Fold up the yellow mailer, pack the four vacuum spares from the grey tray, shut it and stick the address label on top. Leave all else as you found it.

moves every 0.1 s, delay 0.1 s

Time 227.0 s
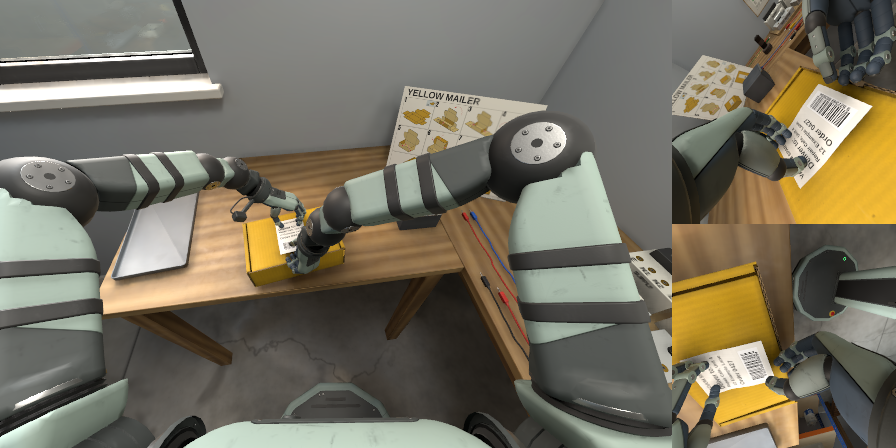C552 R477630333436551558520584449016t513525604i518553606m504554605r489554602e552541304 L471635358501600494402500479031t515483604i517439606m503439604r490437602e420552302 E499552

hold
hold
R509492493 L499498498
R519485488t500498500i500503499m500503500r500502500 L499488495i500499500
R532482494t500494500i500506499m500506500r500506500 L505487481t499501500m500498501
R541483502t500493500i500507500m500507500r500507500 L511493467t500502500i500498500m500498500r500499500
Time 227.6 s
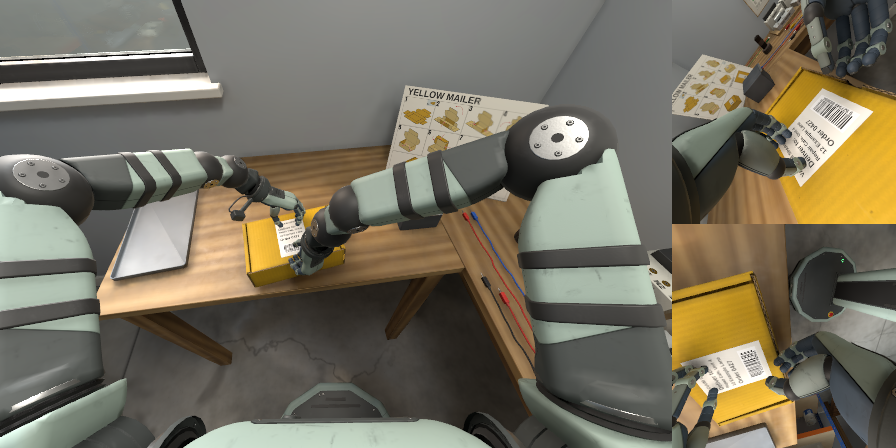C552 R481627330436551558520583449016t513525604i518554605m504554605r489554602e557538301 L471633356501600493402500479032t513483605i517438606m503438605r490437602e419550299 E499552

R546483509 L510506473500500500500t500503500i500498500m500497500r500498500
R547484512 L504515490i500498500
R547486515 L501514499m500499500
R546487516 L500505501
R546486515 L499496499
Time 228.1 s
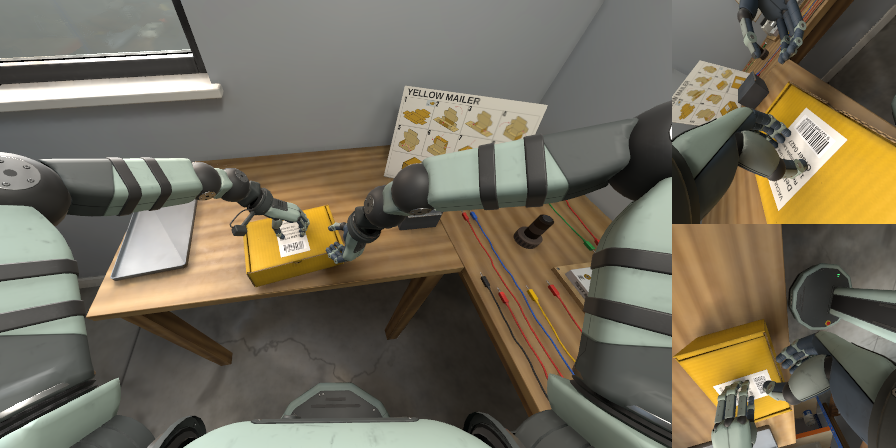C552 R506618336436551558520584449030t513518604i518560605m504561605r489561602e581533292 L473635348501600494402500480038t513486605i518436606m503436605r490435602e416548298 E499552

R543486514 L500488496t499501500i500499500m500498501r500499500
R527491508 L506487481m500499500
L511495467
R500499498 L508508473e493502497
L502516489
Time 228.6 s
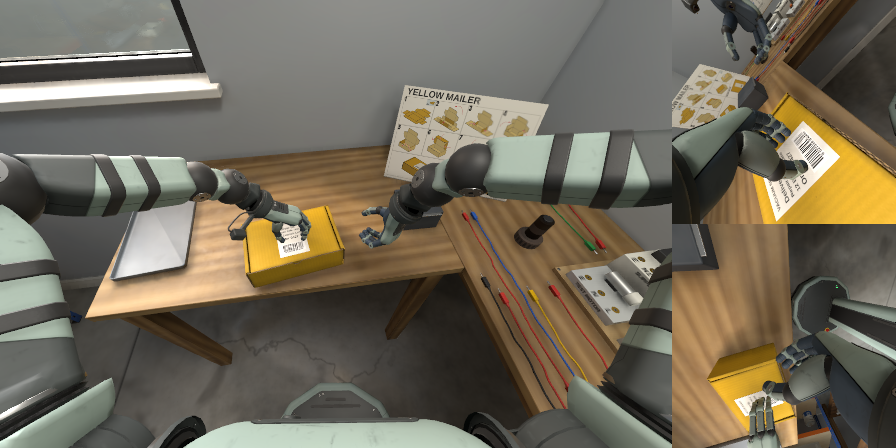C552 R520613340436551558520583449030t513518604i518561605m504561605r489561602e590532287 L476632339501600494402500480040t513487605i518435606m503435605r490434602e413544294 E499552

L500513499
L500504500
L500495499
L499487500t499498500i500503500m500501501r500502500
L499484501t500495500i500506500m500505500r500506500
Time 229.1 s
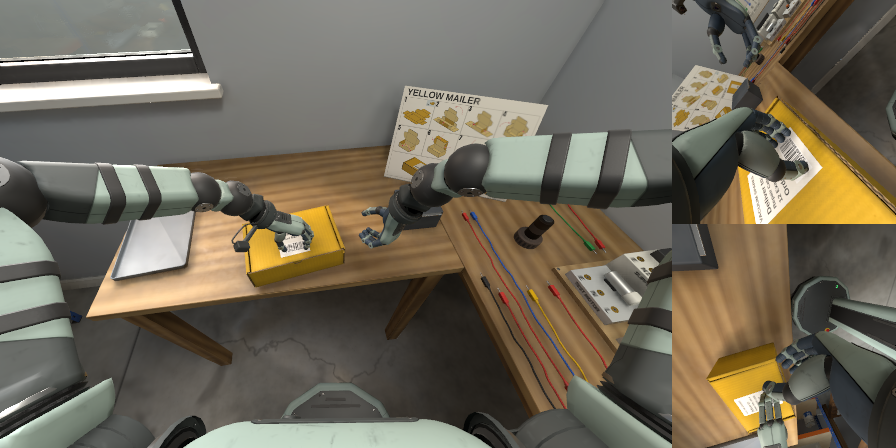C552 R520614341436551558520583449030t513518604i518561605m504561605r489561602e590532287 L476634338501600494402500480040t513487605i518435606m503435605r490434602e413544294 E499552

L499489501t500491500i500509500m500509500r500509500
L499494502t500489500i500506500m500511500r500511500
L499498503t500495500i500507500m500505500r500506500
L499500504t500495500m500505500r500504500
L499500503t500497499i500504499m500502499
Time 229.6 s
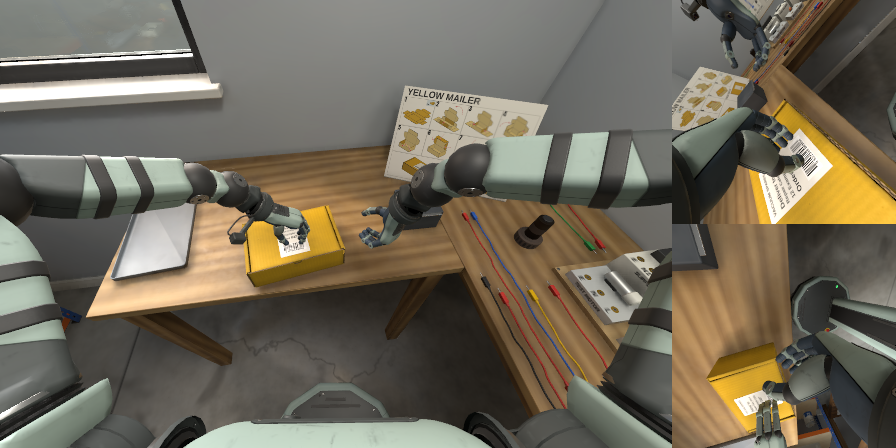C552 R520614340436551558520583449030t513518604i518561605m504561605r489561602e590532287 L476630340501600494402500480020t513478605i518445606m503445606r490445602e413543294 E499552

L499502503t501488497i500507498m500505499
L499505502t500498500i500501500m500501500
L499512501t500496499i500502500m500501500
L499517500t499503501i500497501m500499500
L500513499m500499500
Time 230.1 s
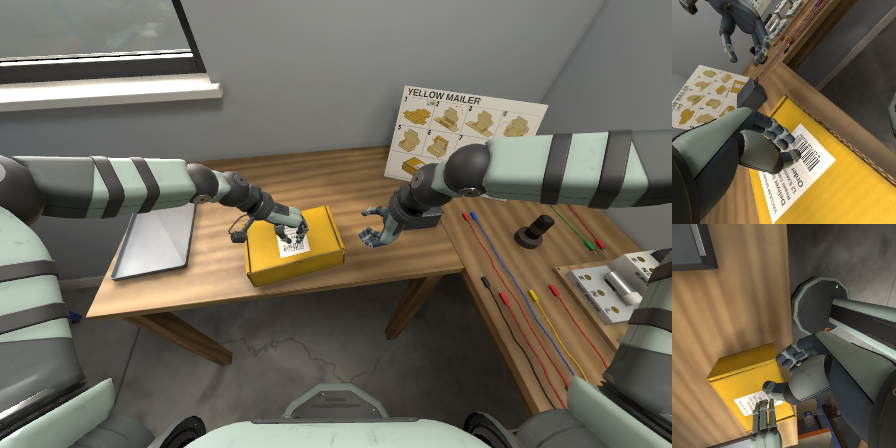C552 R520614340436551558520583449030t513518604i518561605m504561605r489561602e590532287 L475633341501600493402500480011t513472604i518449605m503448605r490446602e414545295 E499552

L500503499
L499494498t499503501
L499486501m500498501
L496484511
L493489521
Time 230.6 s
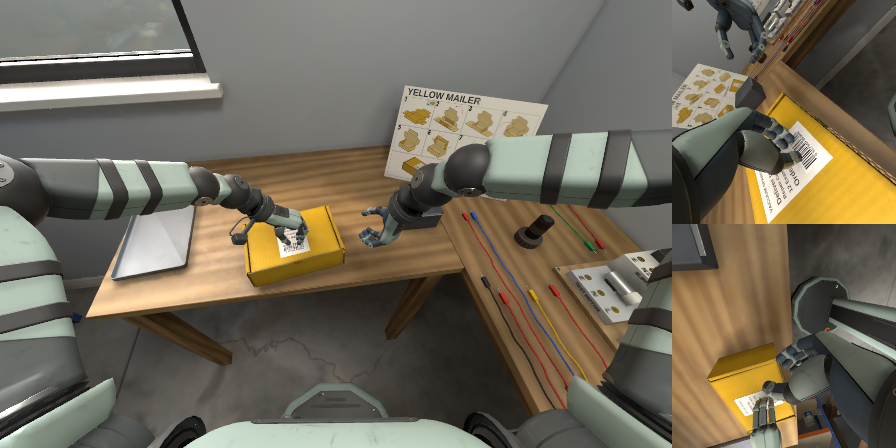C552 R520614340436551558520583449030t513518604i518561605m504561605r489561602e590532287 L475633341501600493402500480014t512474604i518447605m503447605r490446602e414545295 E499552

L491497527
L491504527t500499500
L494512516m500501500
L498517505
L500512499
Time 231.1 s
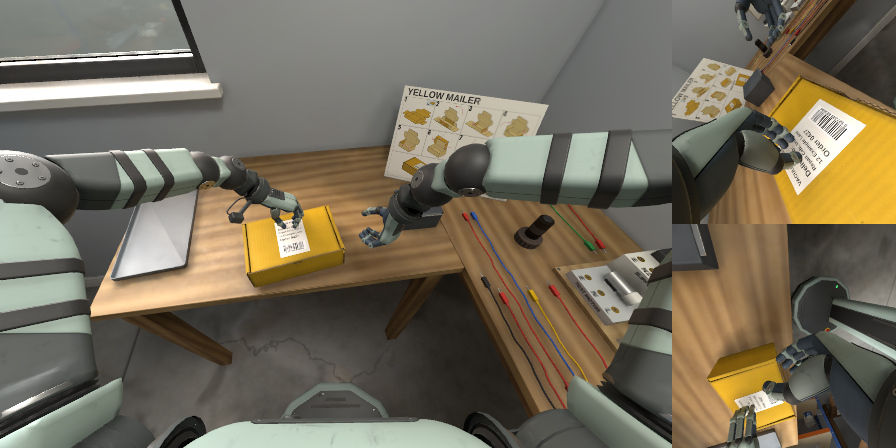C552 R520614340436551558520583449030t513518604i518561605m504561605r489561602e590532287 L471634353501600493402500480014t512474605i518447605m503447605r490446602e418550299 E499552

hold
Lm500499500
Lt501500500
hold
Lm500499501
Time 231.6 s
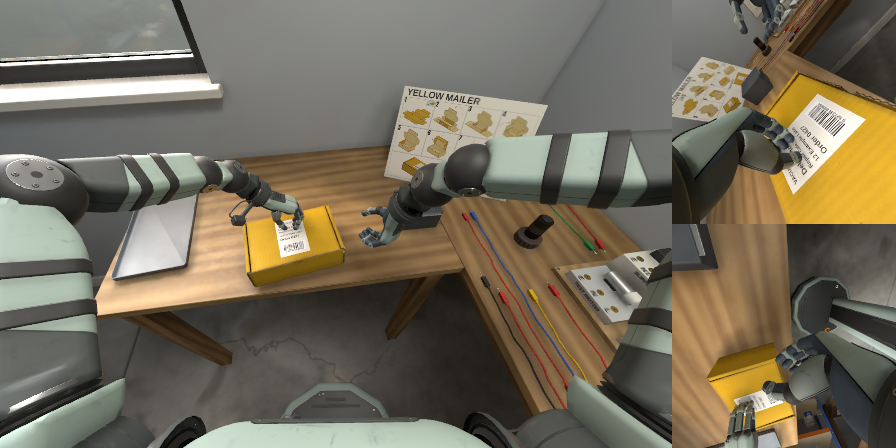C552 R520614341436551558520583449030t513518604i518561605m504561605r489561602e590533288 L471635354501600494402500480014t513474605i518447605m504448605r490446602e418550300 E499552

hold
L500505498
R500499499
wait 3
L495480495500498500500t500504500i500497500m499494501r500497500
L489457491500494500500t500502500i500498500m499495501r500499500
L473453482502486498500t500505500i500495500m500494500r500496500e465474464
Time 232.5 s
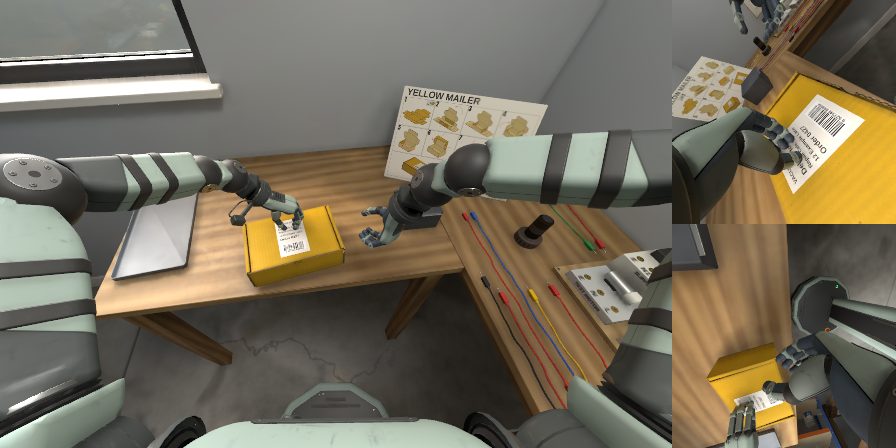C552 R520614340436551558520583449030t513518604i518561605m504561605r489561602e590532287 L470632353501600493402500479015t513474605i518447605m503447605r490446602e417548298 E499552

L456468471504479498500t500507500i500493500m500494500r500493500e449484451
L447476466505475497500t500509500i500490500m501492500r500491500e445492442
L446479466504474497500t500508500i500492500m500493500r500491500
L447481467504474497500
L449482467504474498500t500503500e457529432
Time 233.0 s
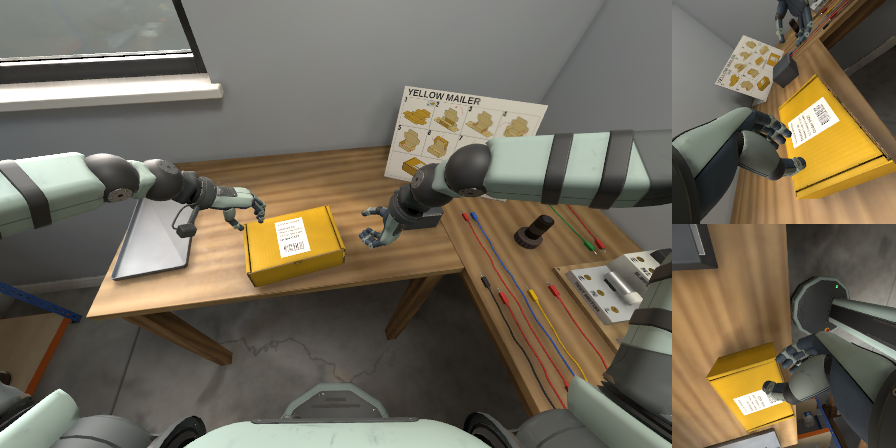C552 R520613340436551558520583449030t513518604i518561605m504561605r489561602e590532287 L449615341506600502417506445035t513484605i518436606m503436606r489436603e393540271 E499552

L456484470503477498500e462549441
L462486473502480498500e471568458
L467488478502483499500e482570473
L479493487501490500500
L492497495
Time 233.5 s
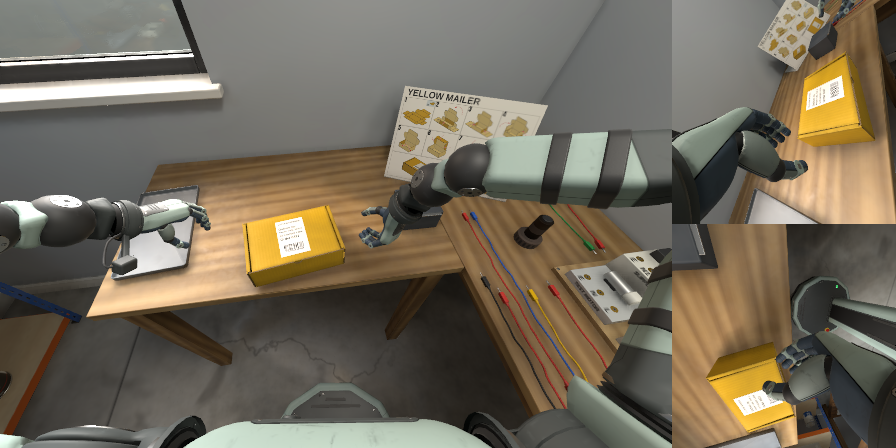C552 R520613341436551558520583449030t513518604i518561605m504561605r489561602e590532288 L427607327508599512445515418040t512487605i518435606m503434606r489434602e376568244 E499552

hold
hold
R501499498
hold
hold
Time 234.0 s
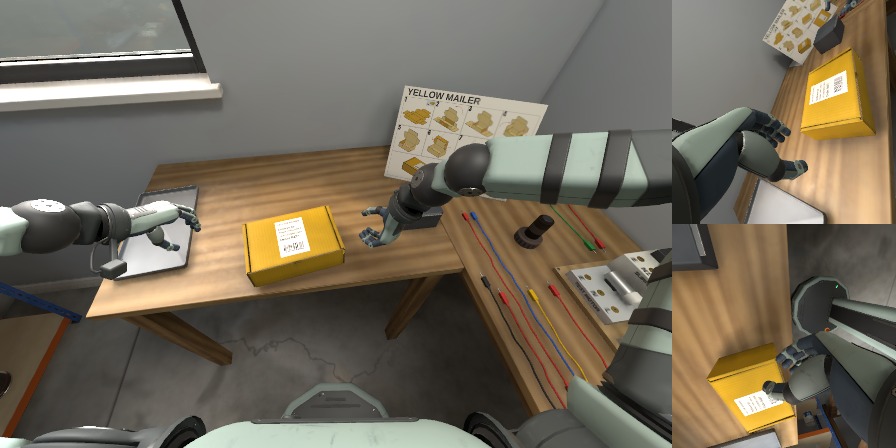C552 R520614341436551558520583449030t513518604i518561605m504561605r489561602e590532287 L425606326507599512447514416040t512487605i518435606m503434606r489434602e375571243 E499552

hold
hold
hold
hold
hold
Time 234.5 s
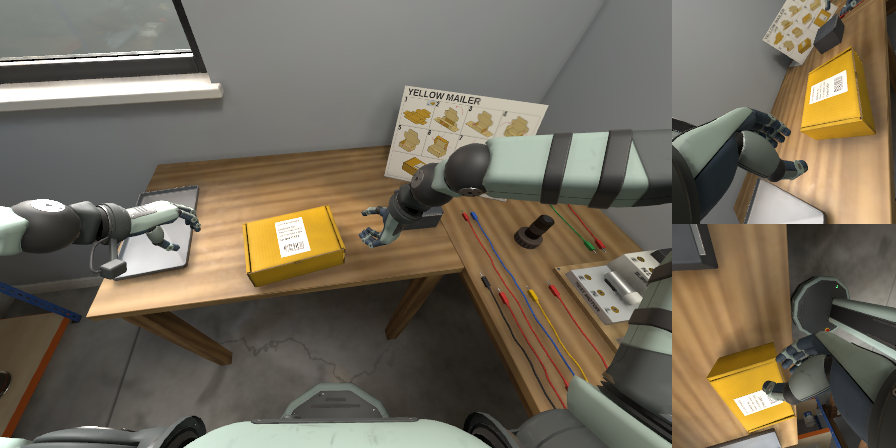C552 R520613341436551558520583449030t513518604i518561605m504561605r489561602e590532287 L425606326507599512447514416040t512487605i518435606m503434606r489434602e375571243 E499552

hold
hold
hold
hold
hold
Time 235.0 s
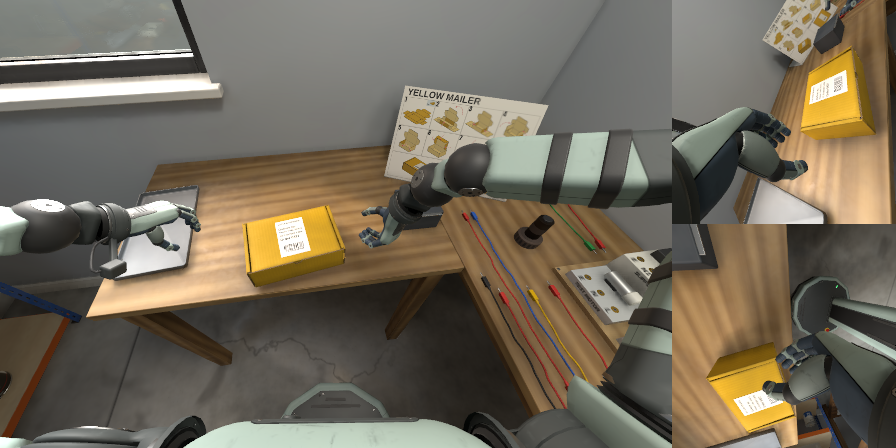C552 R520613341436551558520583449030t513518604i518561605m504561605r489561602e590532287 L425606326507599512447514416040t512487605i518435606m503434606r489434602e375571243 E499552

done
